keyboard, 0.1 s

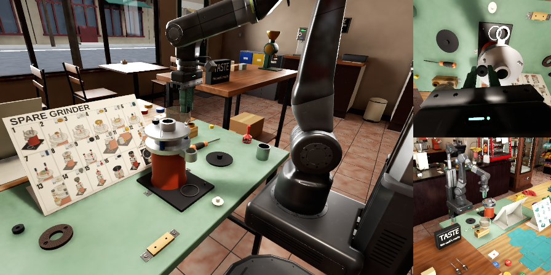R -53 235 715, 0 100 0, -51 0 -86, 25. Base. Camera 515, 2 43 90, 100 -5 0

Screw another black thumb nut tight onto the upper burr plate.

> f7 s1 x25
